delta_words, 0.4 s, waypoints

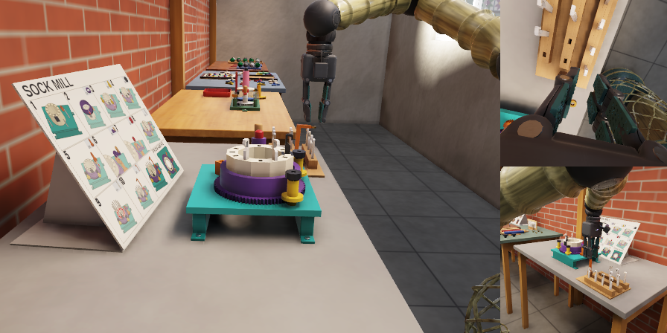R 171 194 1093, 0 100 -1, 100 0 0, 25. Base. Camera 346, 1 30 95, 100 -3 0

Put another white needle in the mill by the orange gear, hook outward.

R right 3 down 36 away 8 tipaway 1 B500500500
